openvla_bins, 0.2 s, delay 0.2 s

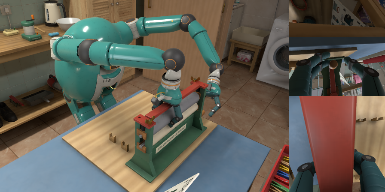R 79 89 835, -3 84 53, -75 -38 55, 21, tips 0 -19 145, 12 19 145, -12 19 145. L 284 77 1094, -32 90 -30, 85 13 -52, 34, tips 0 26 146, 12 -25 147, -12 -26 146. Base. Camera 671, 3 -85 -53

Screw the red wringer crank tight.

128 128 128 128 128 128 12 128 127 128 128 128 128 128 128 128 140 125 114 93 149 95 68 128 128 128 128 128 128 128 128 128 128 128 128
